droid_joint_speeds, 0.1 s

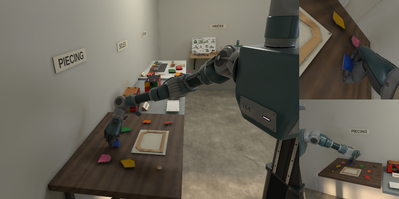R joints 22 58 -23 47 107 -66 -107, 477 -529 827, 16 -9 -98, 48 87 0, 27, tips 16 18 106, 16 76 107, 6 43 75, -10 40 67, -22 39 60. Torso joints 793. Base. Camera 502 441 1446, -21 -91 -36, -97 24 -4

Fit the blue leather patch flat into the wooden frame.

[0.01, -0.01, 0.00, -0.02, 0.00, -0.01, -0.01, 0.88, 0.000, -0.020, 0.001, 0.001, 0.029, -0.001, 0.000, 0.000, -0.011, 0.003, 0.000, -0.014, -0.002, 0.000, -0.011, 0.000, 0.000, 0.000, 0.00]
